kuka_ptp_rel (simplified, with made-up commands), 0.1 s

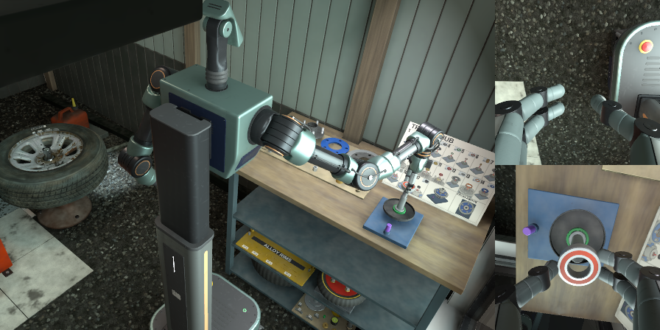R joints 44 37 58 27 -107 -33, 561 -546 1036, 0 0 -100, 97 24 0, 42, tips 0 -29 145, 12 30 147, -12 30 146. L joints -32 8 72 0 -41 89, 105 330 594, -2 12 -99, -8 -99 -12, 30, tips 0 24 145, 12 -23 147, -12 -23 147. Torso joints 821. Base. Camera -793 -730 2028, 64 45 -62, 61 -79 6

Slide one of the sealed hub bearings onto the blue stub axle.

R: PTP_REL {A1 -0.26, A2 0.03, A3 0.01, A4 0.13, A5 0.17, A6 1.03}
R: GRIP(27.1)
L: GRIP(29.7)
